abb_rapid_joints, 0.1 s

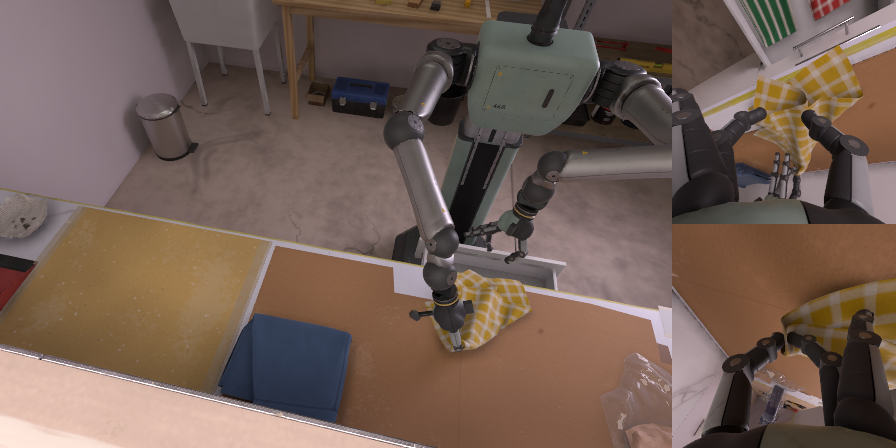R joints 94 16 -120 57 -36 21 -49, 759 -73 942, 29 39 -88, -92 -15 -37, 0, tips 0 -7 146, 23 83 144, 0 10 148, -23 85 142. L joints 101 20 -109 119 -67 -13 67, 464 25 965, 23 -12 -96, 49 87 1, 40, tips 0 30 145, 23 -100 132, 0 -28 146, -23 -101 131. Torso joints 786. Base. Camera 1230 -285 1979, -59 -14 -79, -23 97 1
T_ROB_R: MoveAbsJ [93.5,16.2,-120.0,56.7,-36.1,20.7,-49.1], vmax, fine, tool0;
T_ROB_R: g_MoveTo 0.0;
T_ROB_R: Set_thumb [0.0,-7.4,145.7];
T_ROB_R: Set_index [23.0,83.2,143.6];
T_ROB_R: Set_middle [0.0,10.1,147.6];
T_ROB_R: Set_ring [-23.0,84.8,142.5];
T_ROB_L: MoveAbsJ [100.9,20.4,-108.9,119.0,-66.7,-12.8,67.0], vmax, fine, tool0;
T_ROB_L: g_MoveTo 40.4;
T_ROB_L: Set_thumb [0.0,29.9,144.9];
T_ROB_L: Set_index [23.0,-99.6,131.8];
T_ROB_L: Set_middle [0.0,-28.2,146.1];
T_ROB_L: Set_ring [-23.0,-100.9,130.8];
Set_torso [786.5];
Set_base [0.0,0.0,0.0];

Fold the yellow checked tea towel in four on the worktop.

T_ROB_R: MoveAbsJ [92.8,15.3,-120.3,55.2,-35.9,20.9,-49.4], vmax, fine, tool0;
T_ROB_R: Set_thumb [0.0,18.3,130.1];
T_ROB_R: Set_index [23.0,88.5,139.7];
T_ROB_R: Set_middle [0.0,-28.2,123.0];
T_ROB_L: MoveAbsJ [101.1,22.7,-109.5,120.8,-65.3,-13.8,61.5], vmax, fine, tool0;
T_ROB_L: g_MoveTo 40.3;
T_ROB_L: Set_thumb [0.0,29.6,144.9];
T_ROB_L: Set_index [23.0,-103.3,128.2];
T_ROB_L: Set_middle [0.0,-28.1,146.0];
T_ROB_L: Set_ring [-23.0,-102.8,128.6];
Set_base [0.1,0.0,0.0];
